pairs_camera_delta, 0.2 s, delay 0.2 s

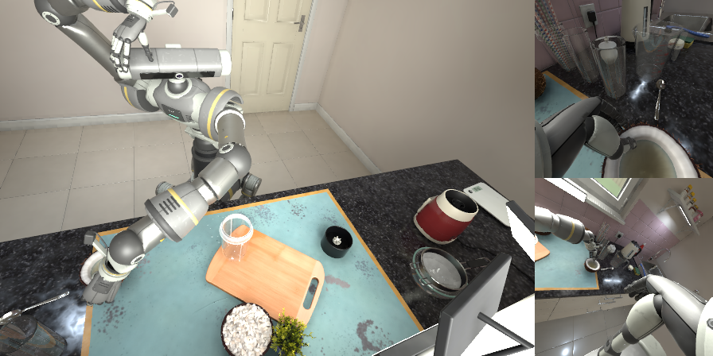R -364 -323 718, -14 70 70, -42 60 -68, 81, tips 13 -10 103, 18 89 104, 3 90 105, -11 90 102, -24 88 86. L -429 268 636, -54 26 80, 29 -83 47, 11, tips 14 -27 104, 18 -50 106, 3 -50 105, -10 -46 102, -23 -47 92. Camera 754, 14 -71 -70

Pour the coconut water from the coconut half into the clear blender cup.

R: position x=+0 y=+0 z=+0 | L: position x=+1 y=-4 z=-3 rotation rx=+0.2 ry=+0.0 rz=+0.0 grip=-11 thumb thumb_x=+4 thumb_y=-34 thumb_z=-18 index index_x=-2 index_y=+21 index_z=-10 middle middle_x=+1 middle_y=+10 middle_z=-4 ring ring_x=+0 ring_y=+5 ring_z=-2 little little_x=+0 little_y=+0 little_z=+0
